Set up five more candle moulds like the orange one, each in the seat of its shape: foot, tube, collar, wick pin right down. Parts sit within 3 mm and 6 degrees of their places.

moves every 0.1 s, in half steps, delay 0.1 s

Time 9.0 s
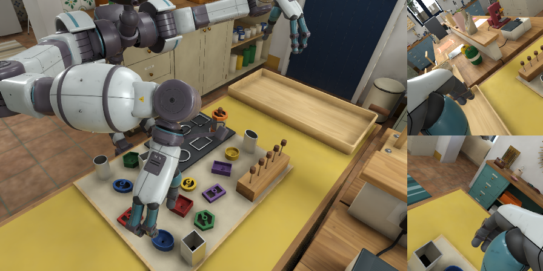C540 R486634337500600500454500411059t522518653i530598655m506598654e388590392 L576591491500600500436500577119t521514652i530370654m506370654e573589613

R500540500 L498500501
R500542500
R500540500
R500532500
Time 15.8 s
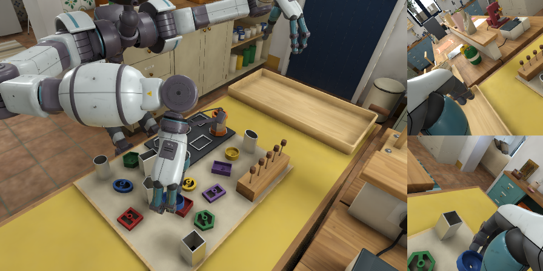C540 R491637359499600499480498402036t521527653i530583655m505584654e381591392 L576591491500600500437500577119t521514652i530370654m506370654e574589613

R501486607502464499500e467490502
R500494610503464501500e473494502
R500500610503466501500e479498502 Le499498503
R502500609503466501500e486496501
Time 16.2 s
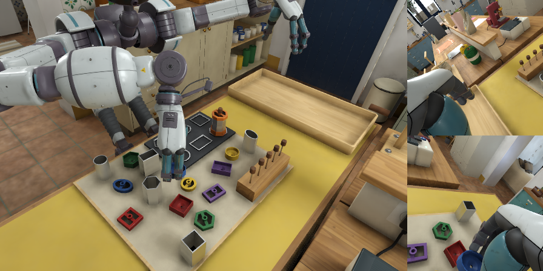C540 R491635382499600498505498400036t521527653i530583655m505584654e375589392 L576592491500600500437499577119t521514652i530370654m506370654e574589613

R502500609503464501500e487498501
R500502610503464501500e492498501
R502502609504464499500e494494502
R502502609504466499500
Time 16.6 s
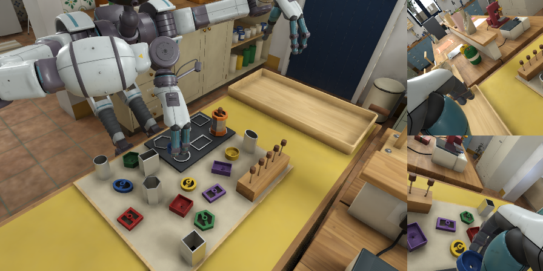C540 R491635407500600499533499406036t521527653i530583655m505584654e374588393 L576591491500600500437500577119t521514652i530370654m506370654e573589613

R501502611503466501500
R501504611503464501500
R504508608503464501500e517494500
R502522604503464501500
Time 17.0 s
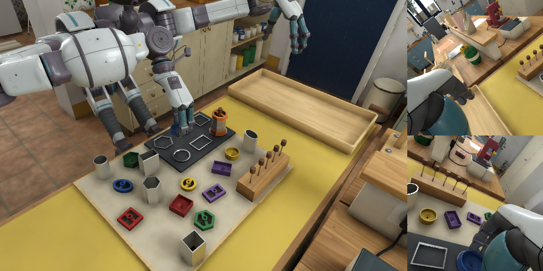C540 R491636430499600498556499417036t521527653i530583655m505584654e376587393 L576591491500600500437500577119t521514652i530370654m506370654e573589613

R502536598503466501500
R501554575503468501500
R501560547502474499500e504530494
R500552522504482499500
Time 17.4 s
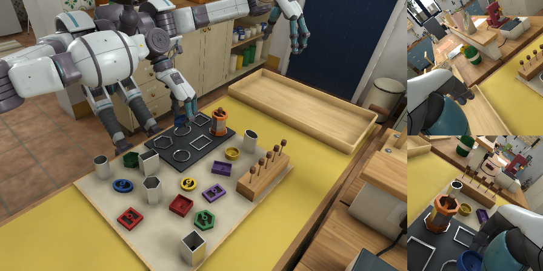C540 R491645443499600498571499430036t521527653i530583655m505584654e380591392 L576592491500600500437500577119t521514652i530370654m506370654e573589613

R500532506504490499500
hold
R500504500500498500500
hold
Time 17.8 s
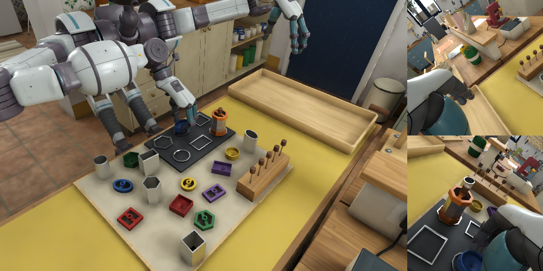C540 R491649444500600499574500433036t521527653i530583655m505584654e379594391 L576591491500600500437500577119t521514652i530370654m506370654e573589613

hold
R504506499500502500500
R506512498501504502500
R504516499
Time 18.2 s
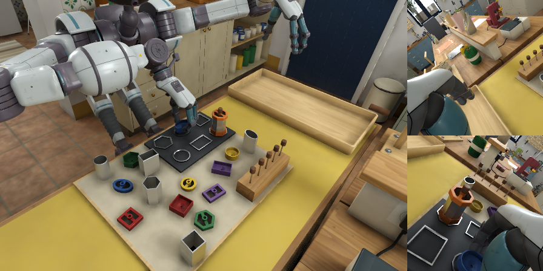C540 R492650444499600499574500432036t521527653i530583655m505584654e380595391 L576591491500600500437500577119t521514652i530370654m506370654e573589613

R500514500
R500512500
R500510500t502515497m501496499
hold
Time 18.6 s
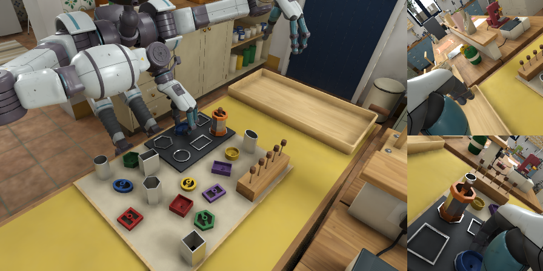C540 R492653444499600500573501432036t521527653i530583655m506584654e380596391 L576591491500600500437500577119t521514652i530370654m506370654e573589613

hold
Rt502511498i499492498m500497499
R500500500t500504500i500497500m500499500
R500498500t499500500i500501500m500501500
Rt500499500
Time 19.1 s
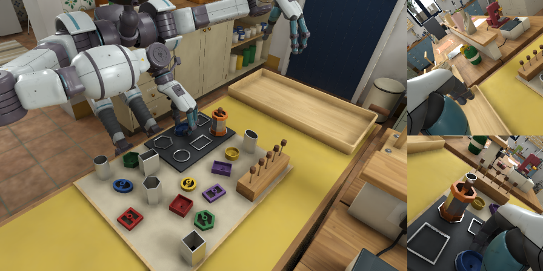C540 R492653444499600500573501432038t522526654i530584655m506584654e380596391 L576591491500600500437500577119t521514652i530370654m506370654e573589613

R500498500i500501500m500501500
R500494500t500499500i500501500m500501500
R500484500t500498500i500503500m500503500
R501474497500502500500t500494500i500509500m500508500
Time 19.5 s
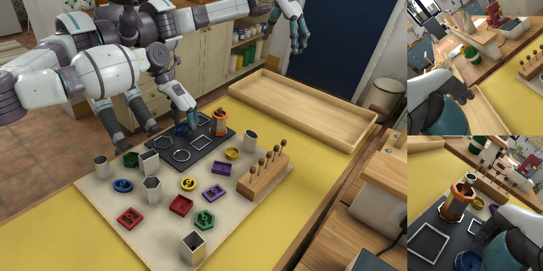C540 R492652444499600500573501432040t521525653i530585655m506586654e380595391 L576592491500600500437500577119t521514652i530370654m506370654e573589613

R512462482500512500500i500510500m500509500e510470503
R528456463500522500500t500497500i500507500
R540466450500532500500
R546486441498536501500t500501500
